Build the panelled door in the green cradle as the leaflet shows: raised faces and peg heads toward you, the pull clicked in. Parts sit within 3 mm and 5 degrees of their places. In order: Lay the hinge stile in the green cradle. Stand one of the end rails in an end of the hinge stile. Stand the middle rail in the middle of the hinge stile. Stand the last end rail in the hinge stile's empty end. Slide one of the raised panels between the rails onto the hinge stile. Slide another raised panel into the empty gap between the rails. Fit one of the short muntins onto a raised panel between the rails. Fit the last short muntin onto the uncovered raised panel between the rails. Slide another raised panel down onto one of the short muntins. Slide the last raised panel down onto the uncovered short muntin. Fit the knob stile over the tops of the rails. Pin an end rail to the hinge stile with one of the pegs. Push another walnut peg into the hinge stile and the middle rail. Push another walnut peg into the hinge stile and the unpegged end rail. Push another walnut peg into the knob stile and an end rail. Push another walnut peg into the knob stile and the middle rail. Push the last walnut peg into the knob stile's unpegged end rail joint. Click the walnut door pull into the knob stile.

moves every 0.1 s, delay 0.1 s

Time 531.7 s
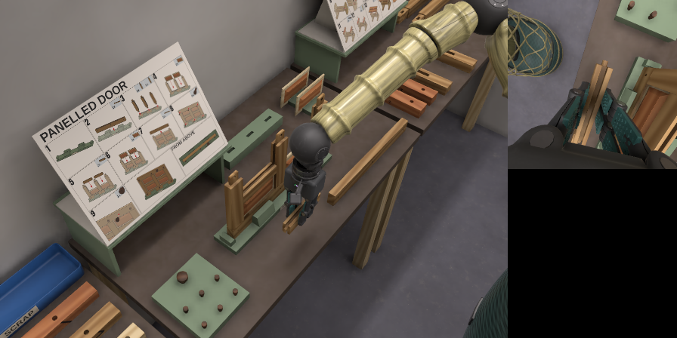C549 R528758440497600497421500561021e628656497

R507462550499501501500e539501513
R503464551499501501500e532503511
R499465553499501500500e525503508
R496466553499501500500e518503506
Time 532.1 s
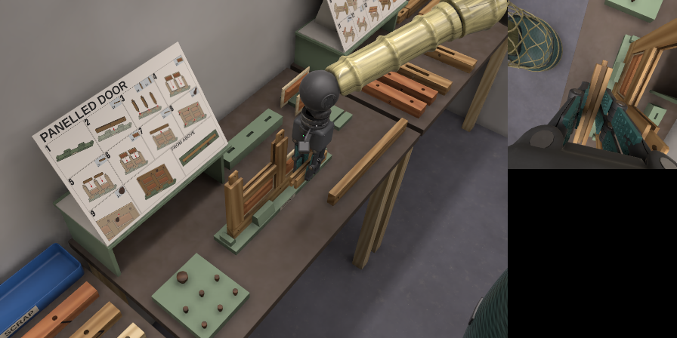C549 R532739465496600494421500562021e648656505

R495467553500501501500e514503505
R495469553500501501500e510503504
R495472552500501501500e506504503
R496485541
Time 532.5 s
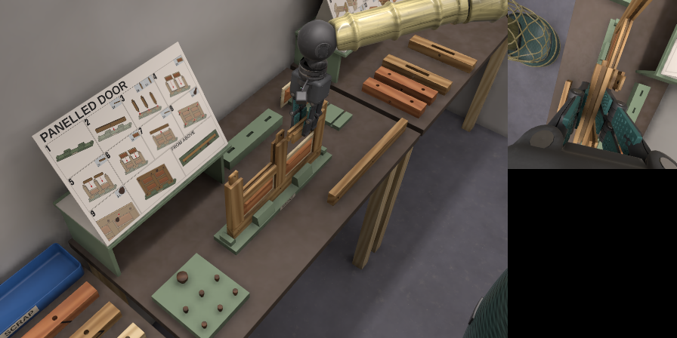C549 R530726485495600492422501563021e652658506

R497505523
R498514509
R499510502500500500500
hold
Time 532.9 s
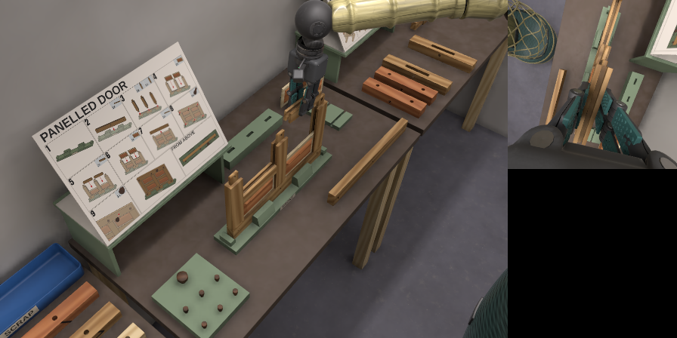C549 R529726497494600492423500563021e653660508

hold
hold
R499500499
hold
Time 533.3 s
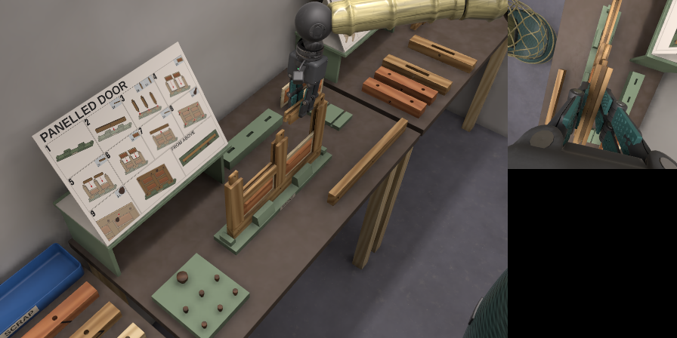C549 R529726497494599492423500563021e653660508

hold
R499504499
R499507499500501499500
R499508499
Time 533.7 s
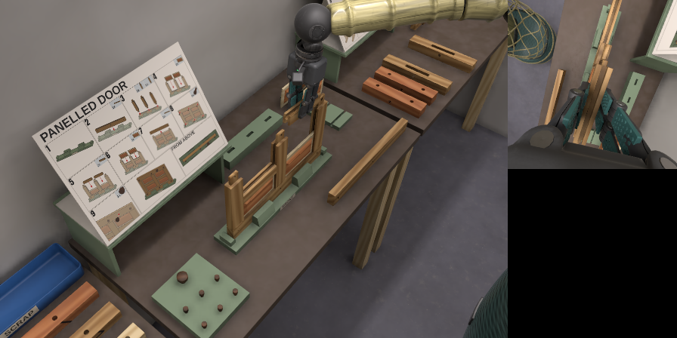C549 R529728497494600492423501564021e652661508

R499507499500500500500
R499508499
R500511499
R500511499e499507504
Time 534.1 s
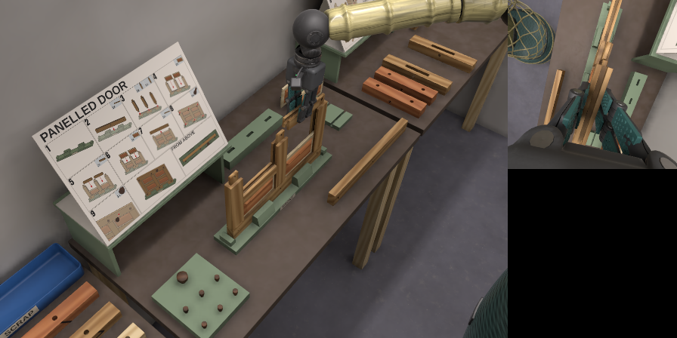C549 R528731497494600492423501564021e652661508

R499510499
R500508499
R500506499
R501502500
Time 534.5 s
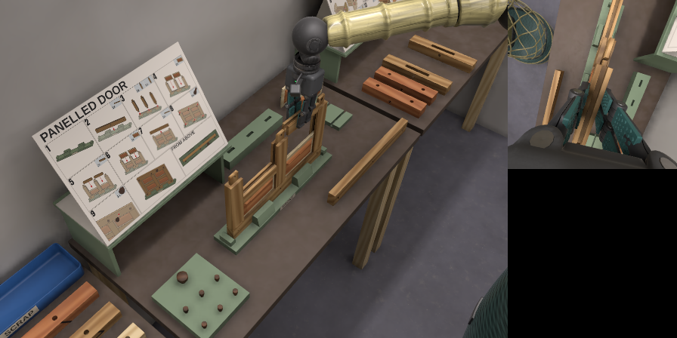C549 R528736497494600492423501564021e651664509

R502501502
R501502501502500498500
R499503499504500497500
R498504497505500496500
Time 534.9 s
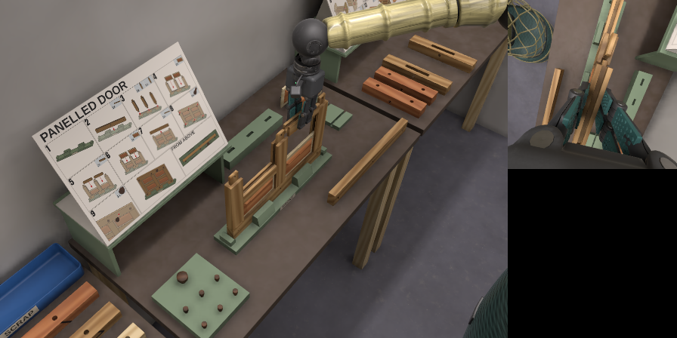C549 R529737498496600494423501564021e651664509

R499504497505500496500
hold
R499500500501500499500
hold
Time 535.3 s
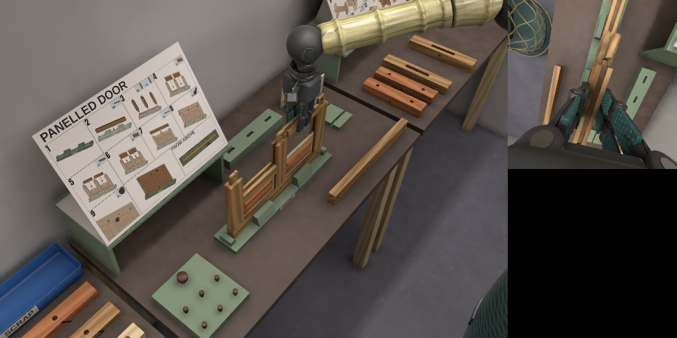C549 R528739497500600499423501564021e647661507

R500500499
R500501499
R500511499
R500522498
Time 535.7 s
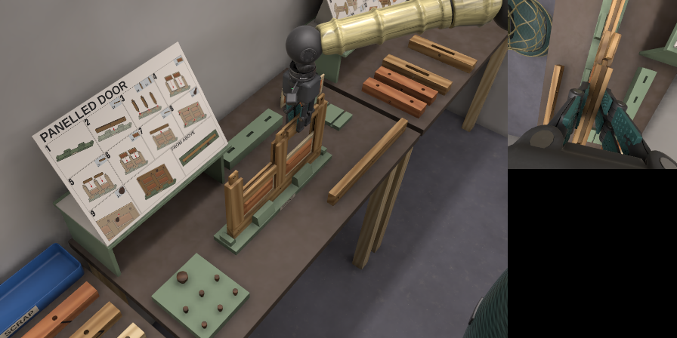C549 R528740497501600499423501564021e646661507

R500530498e497513506
R500531499
R500530500
R500525499
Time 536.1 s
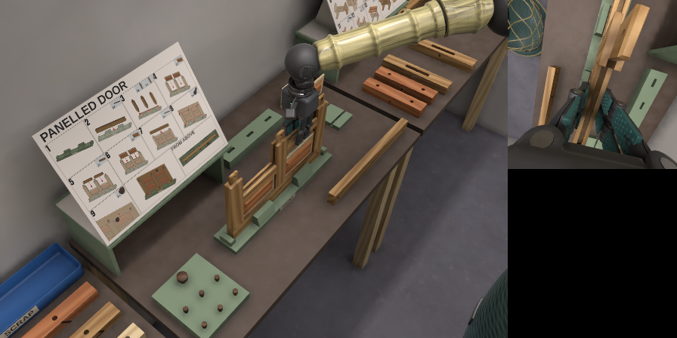C549 R528754497501600499423501564021e644666509

R500518499
R500511500
R500508500
R500507499e500506503
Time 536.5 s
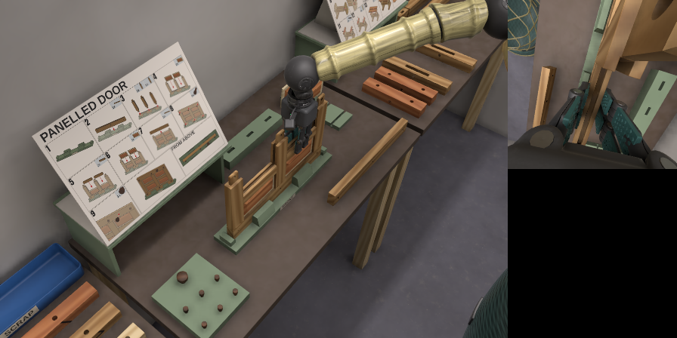C549 R528760497501600499423501564021e643668510

R500504499
hold
hold
R500501500500500500513
hold
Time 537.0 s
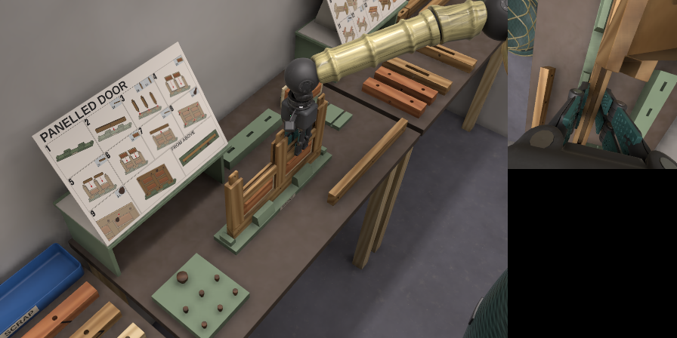C549 R528761497500600499423501564021e643669511

hold
hold
R499491499
R499478499
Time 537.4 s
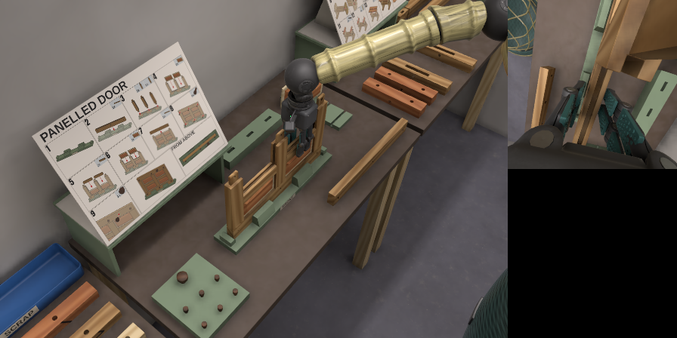C549 R528761497500600499423501564035e643669511

R500462499
R501449499e509483493
R501442501e509483493
R501442506e509482492
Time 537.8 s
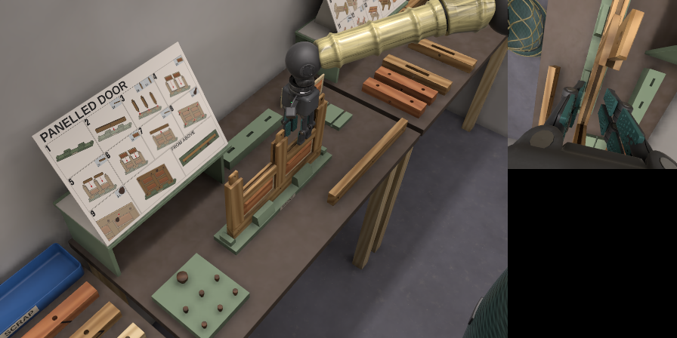C549 R528746497500600499423501564035e646664508

R503451519e510487495
R508468536e512498501
R512487550500500500500e513507506
R513505557501500500500e512513509
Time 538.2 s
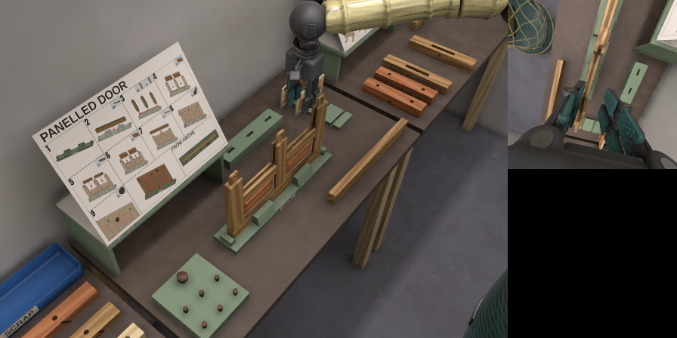C549 R530725505500600499423500564035e651659507

R512514558e510516510
R512516557501500501500e508516510
R512516556501500501500e507516509
R513516556e504516508
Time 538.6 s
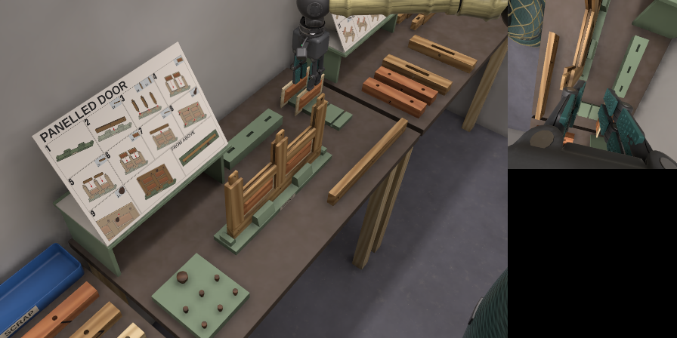C549 R535729530499600499423500564035e655665511

R513517557502500500500e502517508
R512517557e499517507
R512518556502500501500e497517507
R511521555e495518506
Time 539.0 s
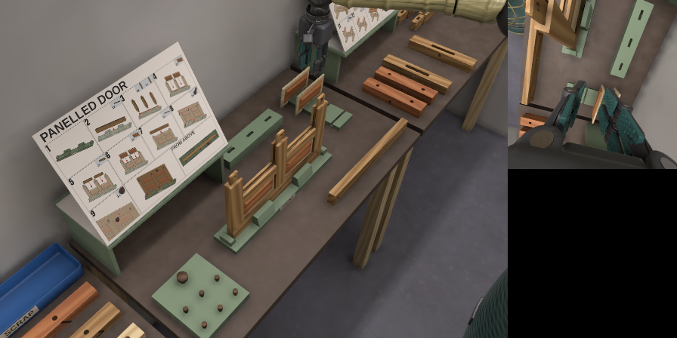C549 R542737558499600500423499564035e655674515

R510530549e493522507
R507541539
R504550527
R501553514502500501500
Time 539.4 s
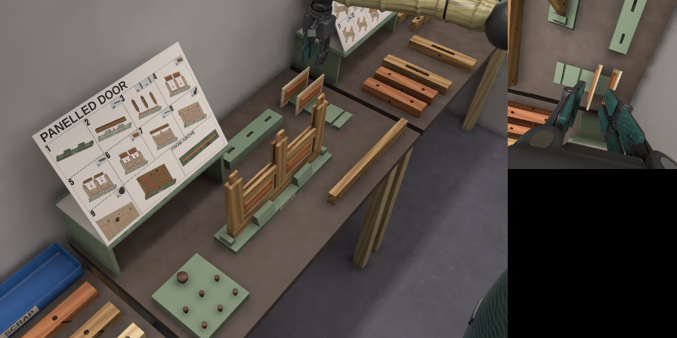C549 R545749576498600500423498564035e652682517

R500547505
R500534500e500516505
R499520499
R499510499
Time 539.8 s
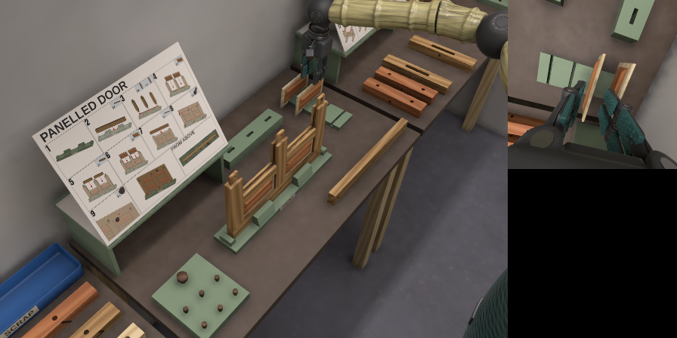C549 R546768580498600502423497564035e650690519

hold
hold
hold
hold
